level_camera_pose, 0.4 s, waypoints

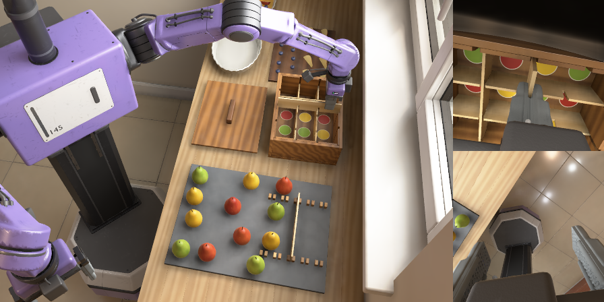R -301 806 245, 0 100 0, -80 0 -60, 94. L 312 1079 897, 1 100 0, -16 0 -99, 3. Base. Camera 1205, -1 83 56, 100 1 0
R425701311500600500420500440094 L578770474501600500484500401003 B500500500

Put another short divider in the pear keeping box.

L578781474500600500484500401000
